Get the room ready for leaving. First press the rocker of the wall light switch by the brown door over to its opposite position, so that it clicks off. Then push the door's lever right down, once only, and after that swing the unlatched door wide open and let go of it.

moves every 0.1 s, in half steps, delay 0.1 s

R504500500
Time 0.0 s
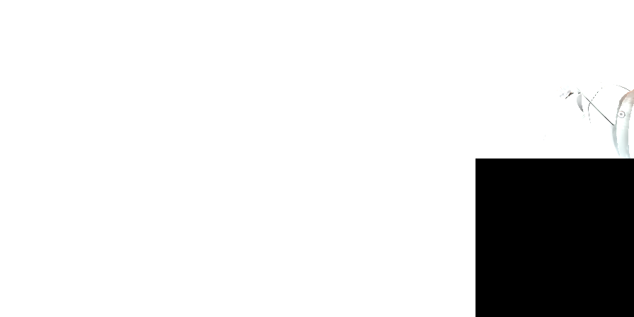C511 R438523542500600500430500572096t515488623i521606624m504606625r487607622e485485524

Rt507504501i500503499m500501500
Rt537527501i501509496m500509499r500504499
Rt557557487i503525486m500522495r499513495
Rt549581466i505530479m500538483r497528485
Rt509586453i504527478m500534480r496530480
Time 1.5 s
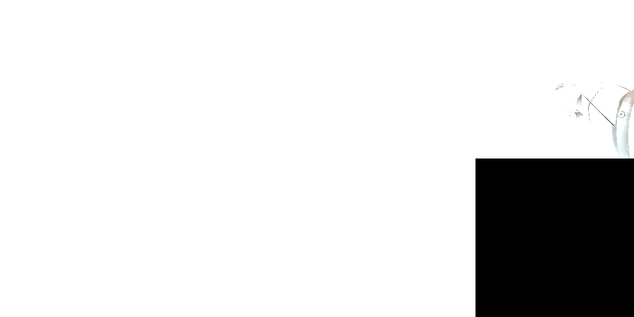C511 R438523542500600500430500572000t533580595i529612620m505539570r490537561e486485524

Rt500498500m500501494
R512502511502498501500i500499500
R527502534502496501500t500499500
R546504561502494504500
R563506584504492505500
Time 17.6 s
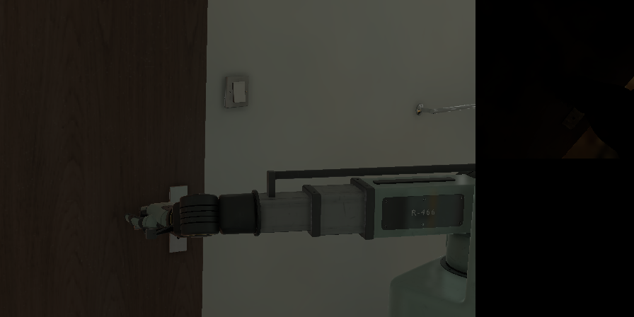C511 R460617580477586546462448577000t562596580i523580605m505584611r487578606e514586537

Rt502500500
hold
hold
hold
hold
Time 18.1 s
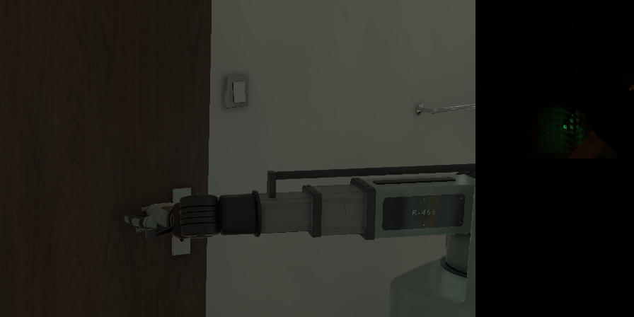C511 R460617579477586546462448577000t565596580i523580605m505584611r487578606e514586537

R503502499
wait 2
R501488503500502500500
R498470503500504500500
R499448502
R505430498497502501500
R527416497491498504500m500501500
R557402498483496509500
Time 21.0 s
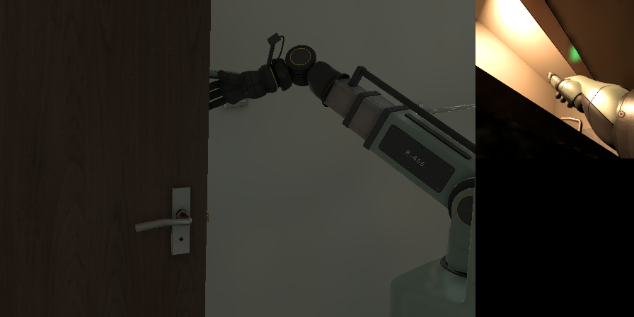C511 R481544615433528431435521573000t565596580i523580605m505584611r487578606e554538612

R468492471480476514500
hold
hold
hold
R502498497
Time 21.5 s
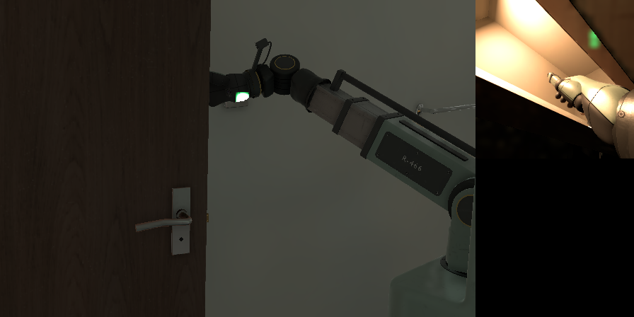C511 R476542611440514421424523561000t565596580i523580605m505584611r487578606e550540615

hold
hold
hold
R502500497
R500500496
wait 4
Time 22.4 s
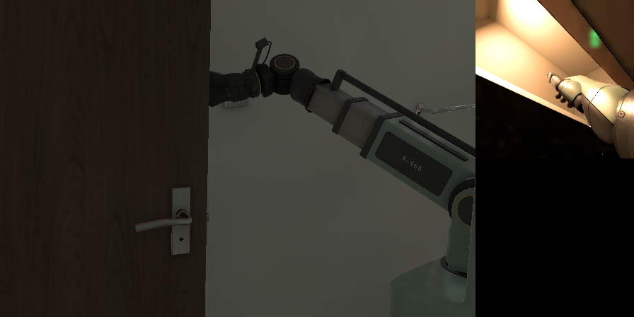C511 R475542610441515421424523561000t565596580i523580605m505584611r487578606e550540615

R501498482495492504500
R502498469491482508500
R508498454489474512500
R514498446490470513500
R525498431495468513500
R533500413499466513500
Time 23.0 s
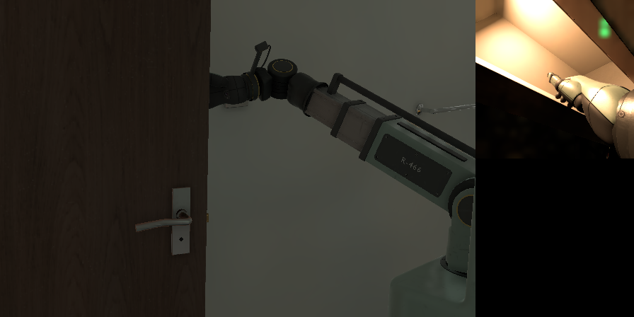C511 R477541604451507413416521550000t565596580i523580605m505584611r486580605e548543615

R538500388503466511500
R541502371506468510500
R541502358507470511500r501498501
R539502350508472509500
R535502345510472510500
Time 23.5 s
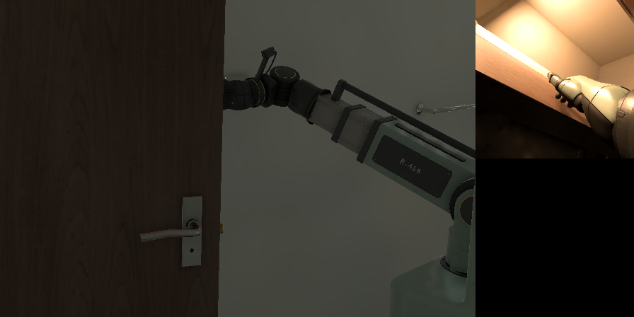C511 R484541582469507405406513531000t565596580i523580605m505585611r487578606e550546602

R530502345510474510500
R525504346510474510500r499501499
R520504348509476508500
R515504348509476508500
R510502349508478507500m500500501
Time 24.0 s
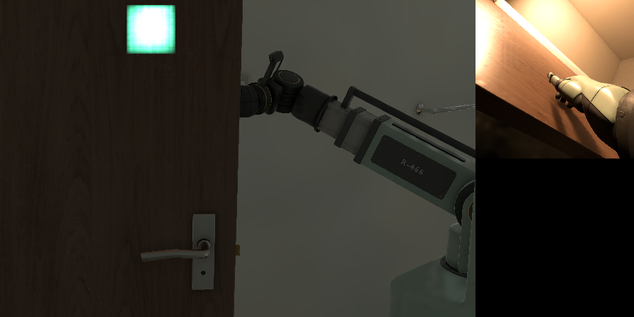C511 R490542552486512402401506515000t565596580i523580605m505584611r487578605e550547583

R505502349507478508500m500500501
R500502350507480508500
R496504353505480507500
R492504353506480506500
R488504355504482505500
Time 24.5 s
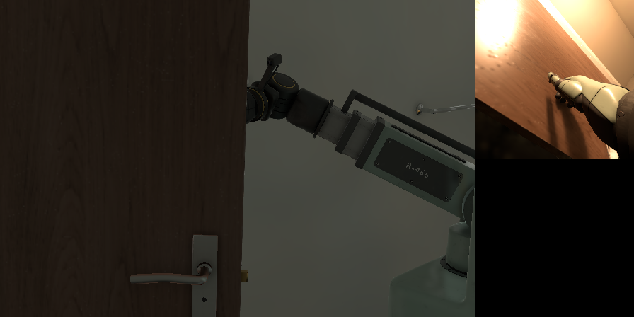C511 R491542526498516401400500502000t565596580i523580605m505584611r486578605e546547568

R482504357504482505500
R479504359504484505500
R474504359502484504500m500501500
R469504360502486504500m500502500
R466502361502486504500
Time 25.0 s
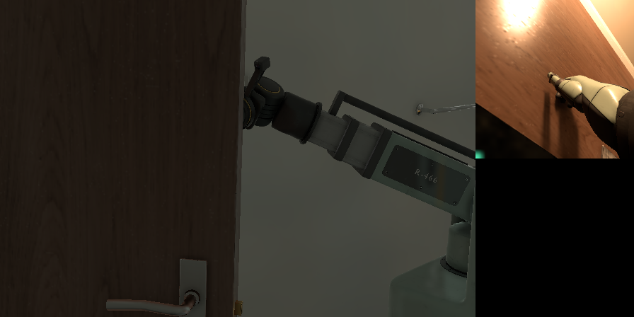C511 R487543496510519402401497489000t565596580i523580605m505583611r486578605e535547545

R462502361502486504500
R457502361502488504500
R453504363501488503500
R452504365502490501500
R449504370502490501500
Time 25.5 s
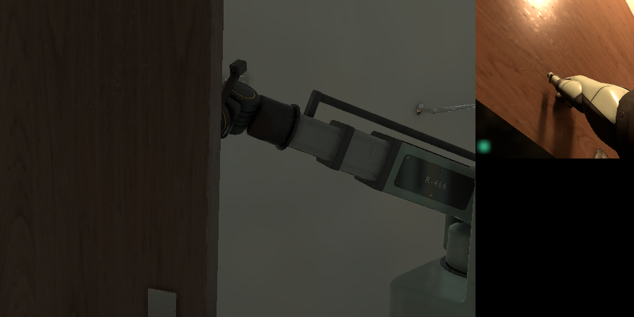C511 R479543470518520404402495480000t565596580i523580605m505584611r486578605e522546525

R449502375502490501500
R450502385502492501500
R454502395502494501500m500499500
R456502408502494501500
R460502417
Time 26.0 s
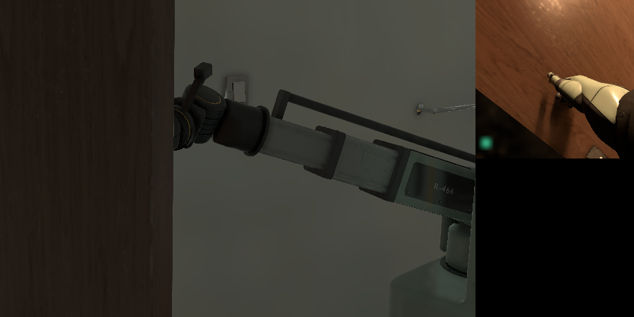C511 R469544447524521405403495475000t565596580i523580605m505584611r486578605e508545506

R463502428501496503500
R468502438501496503500
R473502450
R478502458502498501500
R486502469
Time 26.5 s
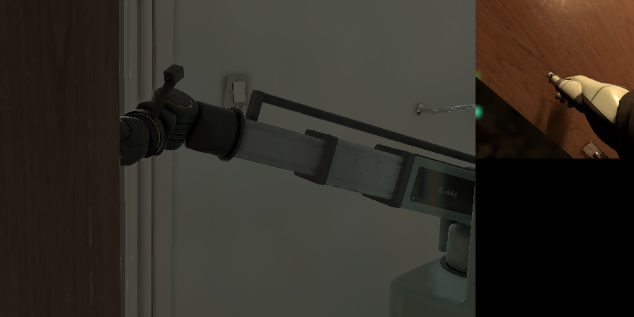C511 R461544434527522406404494472000t565596580i523580605m505584611r486578605e500544496

R493500480
R499500490
hold
hold
R503500499500498500500
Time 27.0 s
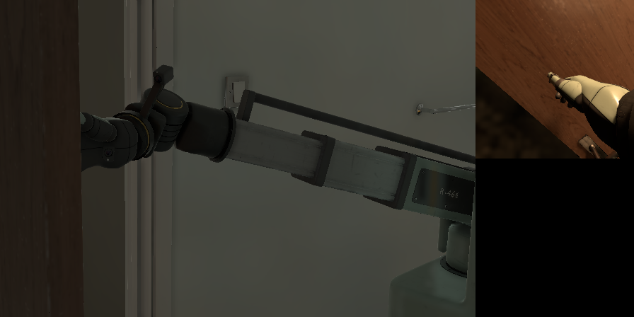C511 R460544431527523406404494471000t565596580i523580605m505584611r486578605e498544494

hold
hold
hold
hold
hold
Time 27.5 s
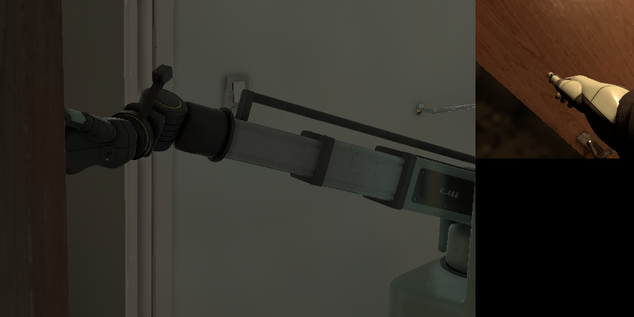C511 R460544431528523407405494470000t565596580i523580605m505584611r486578605e498544494

hold
R505502498
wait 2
R519502515
R533502535500502500500
R553500557
R566500570499502502500
R572500575499502502500
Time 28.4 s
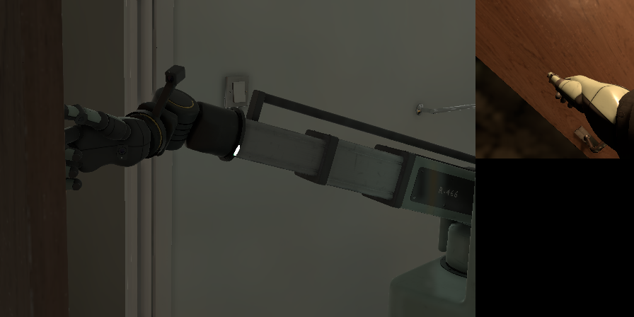C511 R465544437527522406404494471000t565596580i523580605m505584611r486578605e502544498

R573500578
R565500571
R556502559500502500500
R538502538
hold
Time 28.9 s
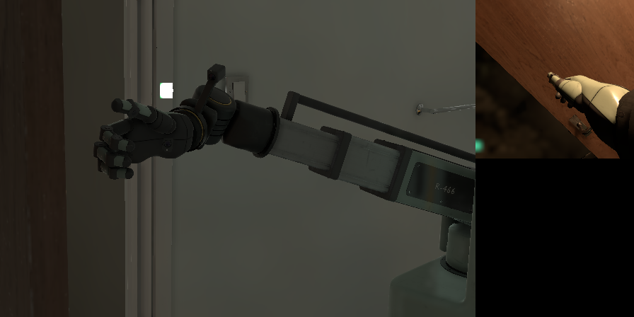C511 R477544451525522406404493473000t565596580i523580605m505584611r486578605e516545511

hold
hold
hold
hold
hold
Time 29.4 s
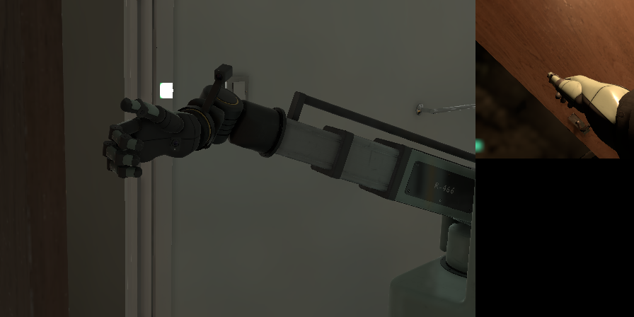C511 R478544453525522406404493473000t565596580i523580605m505584611r486578605e518546513

hold
hold
hold
hold
hold
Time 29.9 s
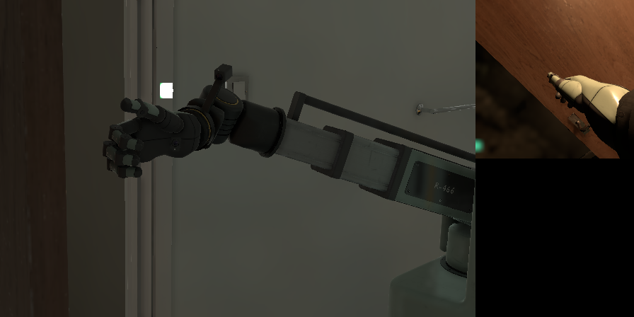C511 R478544453525522406404493473000t565596580i523580605m505584611r486578605e518546513

done
